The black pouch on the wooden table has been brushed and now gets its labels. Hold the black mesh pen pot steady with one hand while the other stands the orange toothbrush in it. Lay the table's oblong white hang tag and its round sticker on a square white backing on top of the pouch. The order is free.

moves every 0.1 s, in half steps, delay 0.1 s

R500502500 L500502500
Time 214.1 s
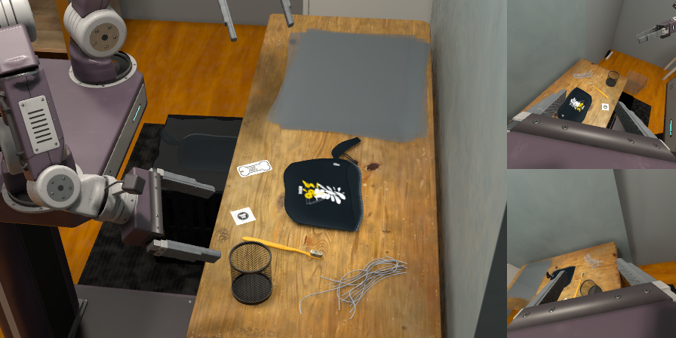C541 R472725479581554523510526404110e400639499 L493711603525566429404511476110e426641622

L498514500502500500500
L496534500506498503500
L494562499510498505500
L490586499513496507496
L488600499515496509500
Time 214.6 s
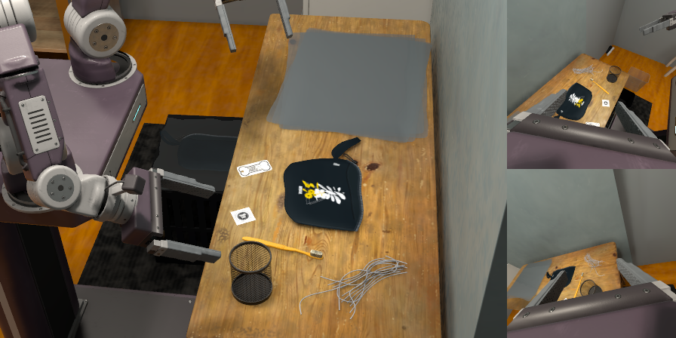C541 R472725479581554523510526404110e400639499 L492720603524570433404510475106e427641622

L488602499515496509500
L488602499517496510500
L488602501517496510500
L488602499517496510500
L488602499517494510496
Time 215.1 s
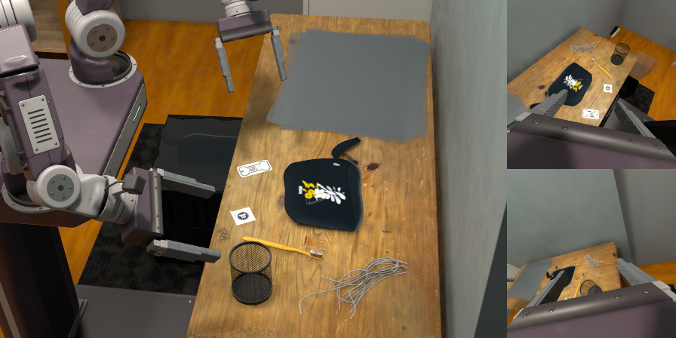C541 R472725479581554523510526404110e400639500 L489746603520580444404505473106e435645624

L488600501517494508500
L488600501517496508495
L488600501517496510500
L488600499517496510500
L488588499515496507500
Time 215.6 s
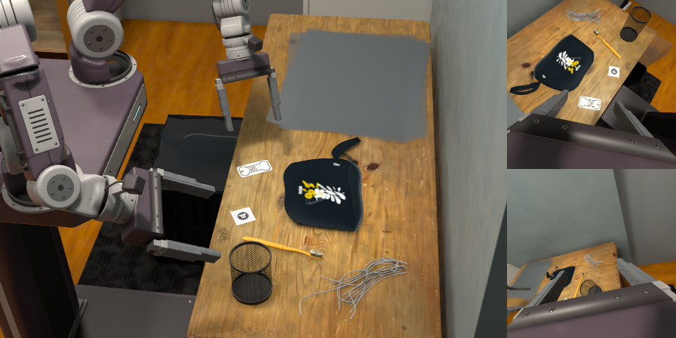C541 R472725479581554523510526404110e400639500 L486773603515589456405501470101e449653624

L490568499512496505500
L494540501508498503500
L496518502
hold
hold
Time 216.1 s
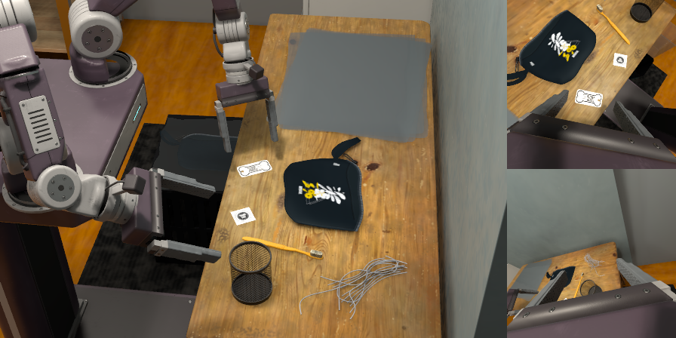C541 R472725479581554523510526404110e400639499 L484785603512592463405500468101e458662623

hold
L502514496500498500497
L505528492500498500494
L507546487
L509556485
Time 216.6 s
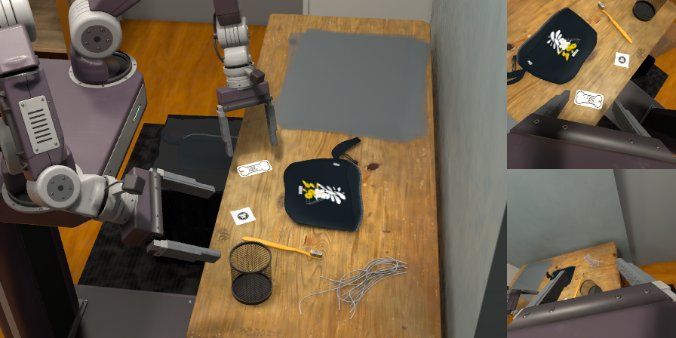C541 R472725479581554523510526404110e400639499 L485789601512592463405500467095e460664623

L507550487
L505536490
L502524496
L502516500500498498497
L500512500500498500497
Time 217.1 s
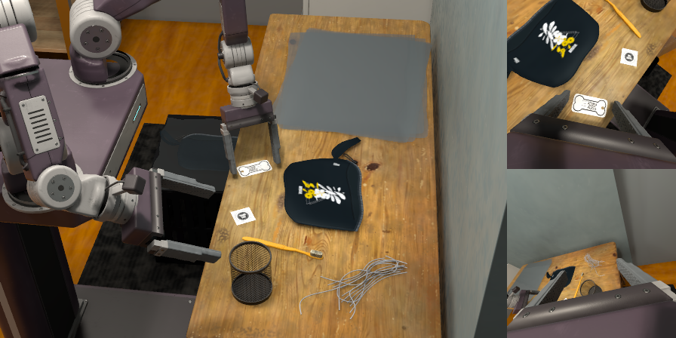C541 R472725479581554523510526404110e400639499 L486799599512592463405500467095e467673622

L500512500
hold
hold
hold
L498506500500500500500
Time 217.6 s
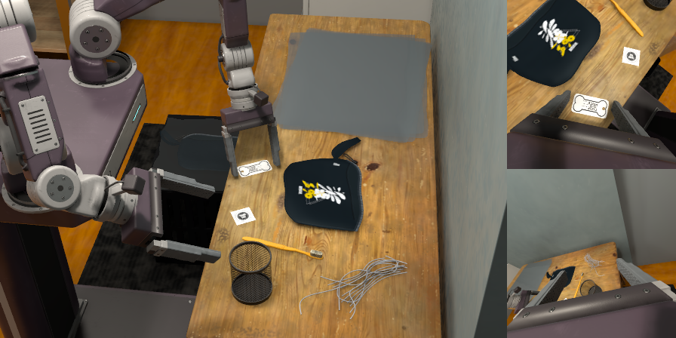C541 R472725479581554523510526404110e400639499 L487800599513592464406500467092e468675622

hold
hold
hold
L500504500500500500466
hold
hold
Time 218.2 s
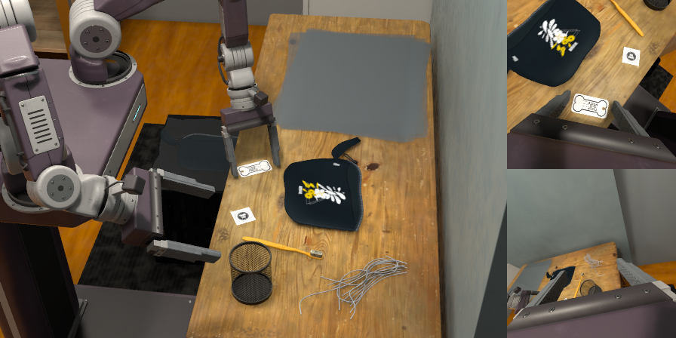C541 R472725479581554523510526404110e400639499 L486800599513592464406500467092e468675622

hold
hold
hold
hold
L498494500
L498480500
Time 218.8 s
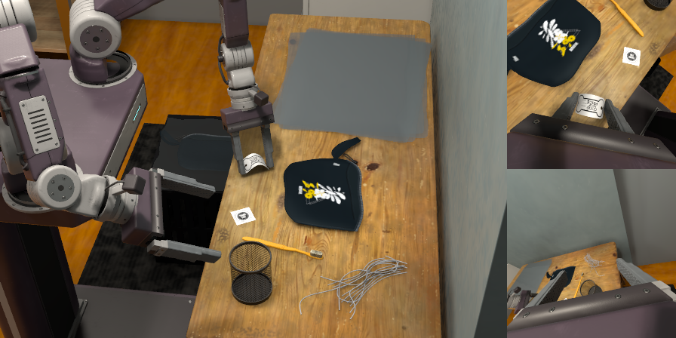C541 R472725479581554523510526404110e400639499 L487800599513592464406500467058e468675622

L498464500
L498454500
L498458500
L500470500
L500486500
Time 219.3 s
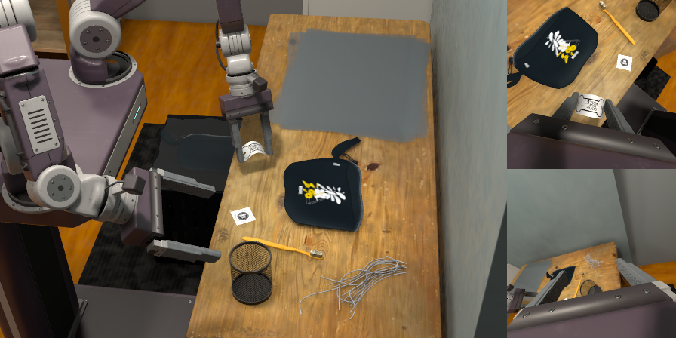C541 R472725479581554523510526404110e400639499 L486790599513592464406500467058e463666621

hold
hold
hold
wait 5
L521504492500494500500
L546504482498488500500
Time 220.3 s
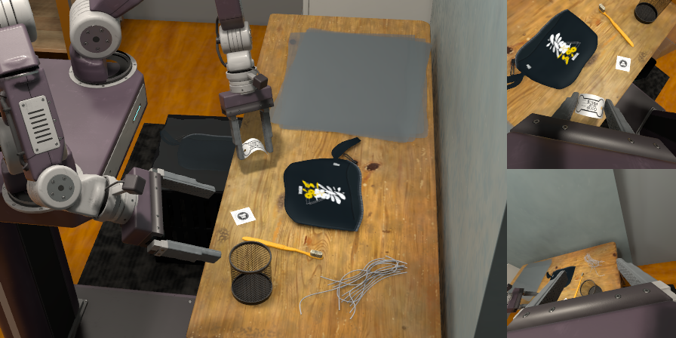C541 R472725479581554523510526404110e400639499 L486789599513592464406500467058e462665621

L575504473496480498500
L597502467496474496500
L608502461496472496500
L610502462496470496500
L604504465494472495500
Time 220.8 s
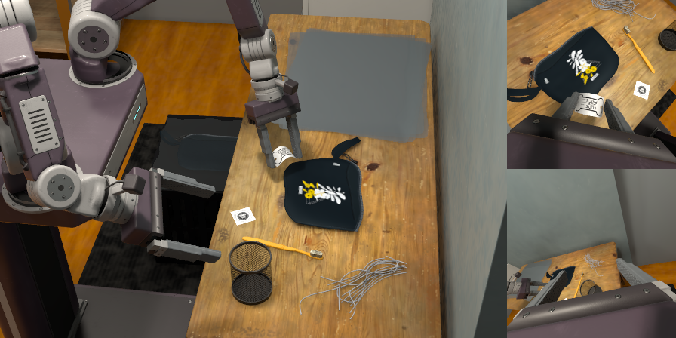C541 R472725479581554523510526404110e400639500 L506789592520591464413500450058e466670614

L591510470496474496500
L564522478496482496500
L537532487498490498500
L516534495
L506528501500498498535
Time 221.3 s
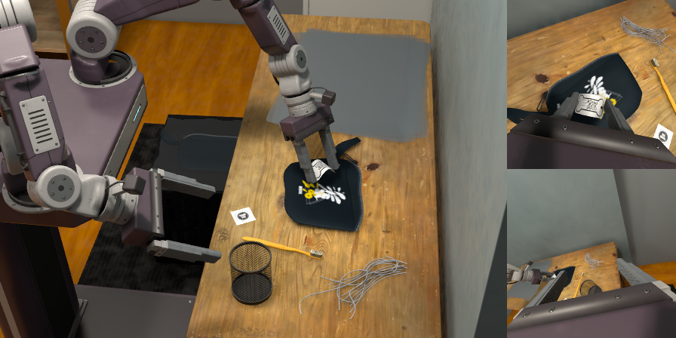C541 R472725479581554523510526404110e400639500 L525794585528590466424499435058e471680608

L502516502
hold
L500502500
hold
hold
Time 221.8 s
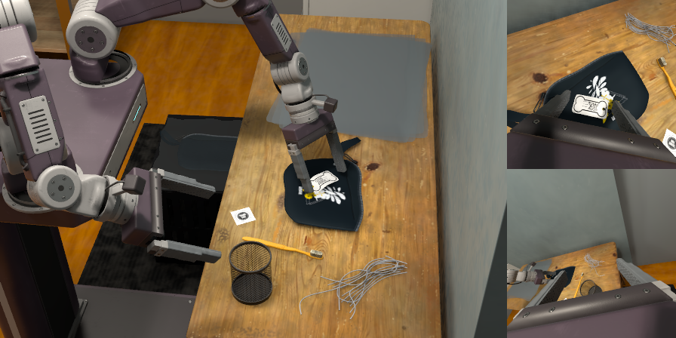C541 R472725479581554523510526404110e400639499 L526797585529590467424500435093e473683608

L498484504
L491466505
L480454500500504500500
L463454493500506500493
L442466479502512500500
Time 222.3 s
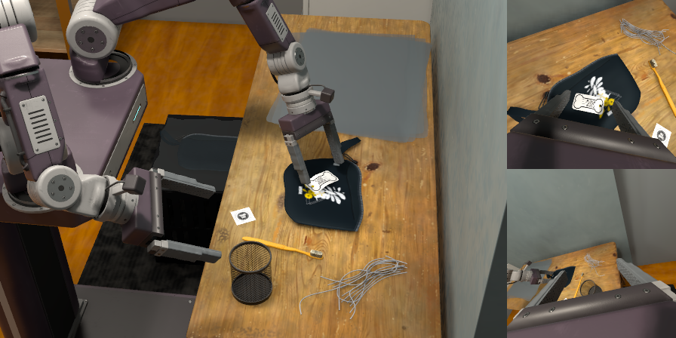C541 R472725479581554523510526404110e400639499 L524790585528590466423500436093e470677609

L423484467502516502487
L409496458502520502500
L404500453502522502495
L404500453502522504500
L404500453502520504494
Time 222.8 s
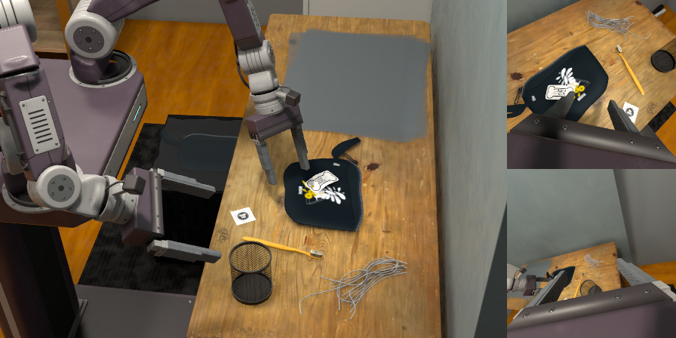C541 R472725479581554523510526404110e400639499 L503786575523591464415501448075e464667604

L402500453502520502500
L406502455502522502497
L421502463502518502500
L442502473500512502500
L467504487500508502500
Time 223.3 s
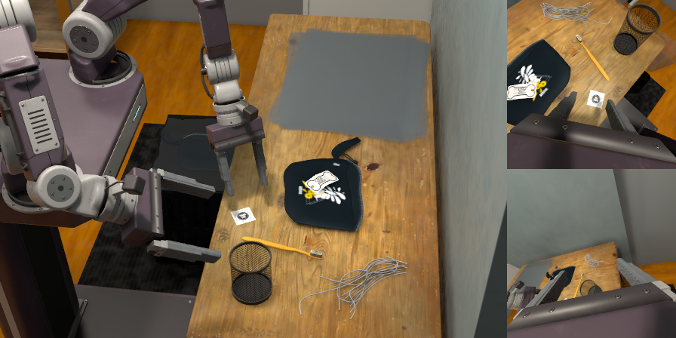C541 R472725479581554523510526404110e400639499 L481785565516592463407501462066e457661594

hold
hold
L500502500
hold
hold
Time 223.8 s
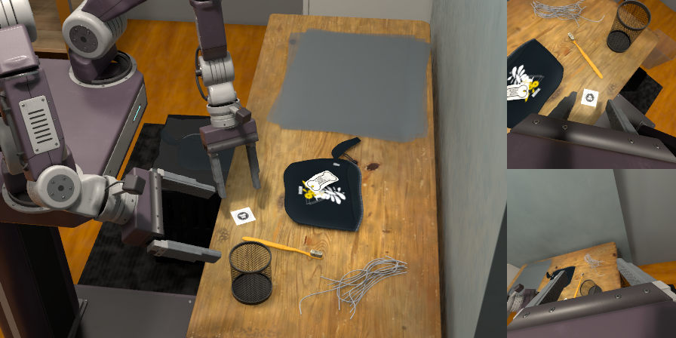C541 R472725479581554523510526404110e400639499 L478785564514592463406500465066e457661593

L500516496
L503530490500500500495
L505546484
L508554481
L507552485
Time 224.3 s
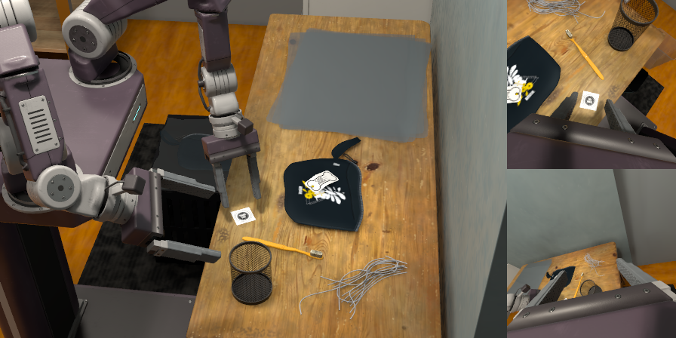C541 R472725479581554523510526404110e400639499 L479792561514592463406500465061e460666590

L505538488
L503524494
L500516500500500500497
L500512502500500500497
L500510502
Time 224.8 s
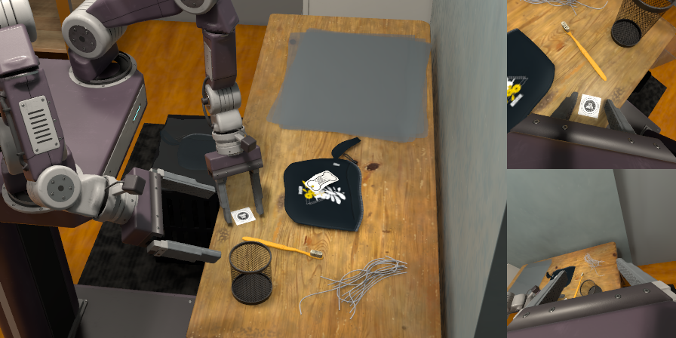C541 R472725479581554523510526404110e400639499 L480799559514592463406500465059e464674587

L500508500
hold
hold
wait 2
L500508500500500500473
hold
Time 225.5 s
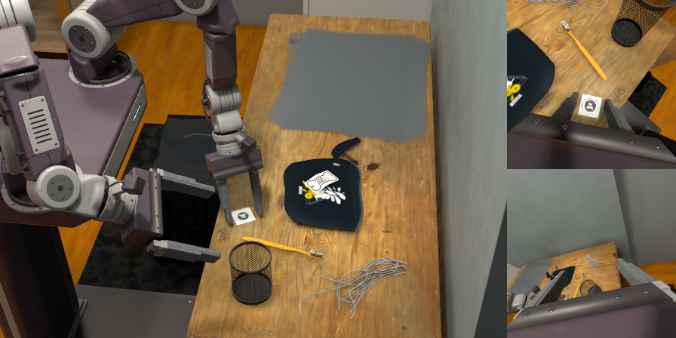C541 R472725479581554523510526404110e400639499 L480800559514592463406500465058e465675587

hold
L496508500
L496502500
L496490500
L498472500
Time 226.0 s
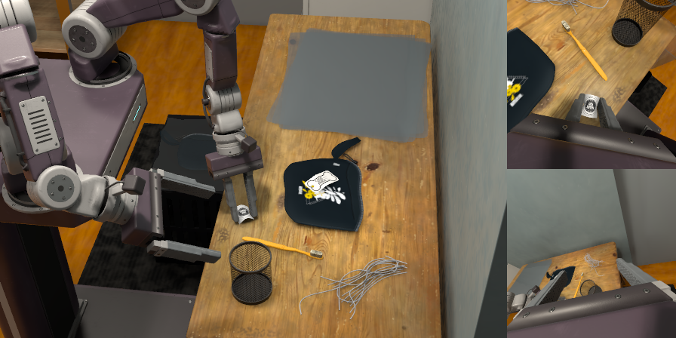C541 R472725479581554523510526404110e400639499 L480800559514592463406500465031e465675587

L500456502
L500454500
L500464500
L500478500
hold
